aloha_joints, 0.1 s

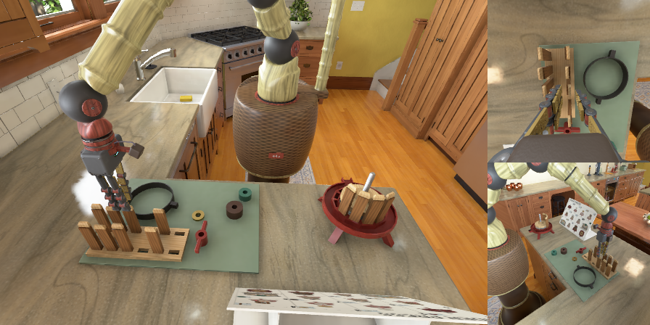R joints 41 34 26 70 1 48 51, 574 -453 164, 0 0 -100, -100 3 0, 28. Torso joints 413. Base. Camera 1028 -127 653, -79 -1 -62, -2 100 1
[0.711, 0.601, 0.460, 1.223, 0.011, 0.833, 0.882, 0.21, 0.413, 0.000, 0.000, 0.000]

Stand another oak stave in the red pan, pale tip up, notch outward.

[0.711, 0.629, 0.472, 1.215, 0.012, 0.799, 0.882, 0.21, 0.413, 0.000, 0.000, 0.000]
